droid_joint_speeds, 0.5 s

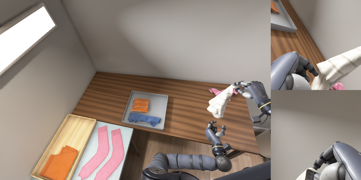R joints 124 57 -132 124 153 37 -45, 586 -128 366, 69 46 -55, 52 21 83, 0, tips 16 40 124, 17 54 125, 7 45 63, -10 43 56, -22 42 51. L joints 23 2 -77 111 -53 -93 159, 454 -98 160, 81 -56 -16, -54 -83 15, 19, tips 15 -24 124, 16 -71 125, 6 -43 74, -10 -40 66, -22 -39 59. Torso joints 671. Base. Camera 54 213 972, 58 24 -78, 21 -97 -14

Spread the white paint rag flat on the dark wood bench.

[-0.35, 0.13, 0.45, -0.24, -0.76, -0.59, 0.55, 1.00, 0.000, 0.000, 0.000, 0.000, 0.000, 0.000, 0.000, 0.000, 0.000, 0.000, 0.000, 0.000, 0.000, 0.000, 0.000, -0.12, 0.42, 0.23, 0.42, 0.45, 0.59, 0.12, 0.82, 0.000, 0.000, 0.000, -0.002, 0.000, 0.000, 0.000, 0.000, 0.000, 0.000, 0.000, 0.000, 0.000, 0.000, 0.000, -0.001, 0.000, 0.000, 0.000]
